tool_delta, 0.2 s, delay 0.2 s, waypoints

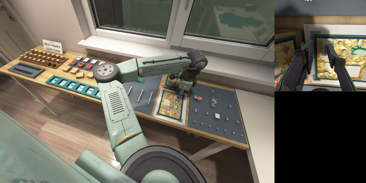R 249 527 418, 3 100 8, -33 8 -94, 30. Base. Camera 551, 0 77 64, 100 0 0

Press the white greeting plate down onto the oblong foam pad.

R477503477500500500532 B500500500
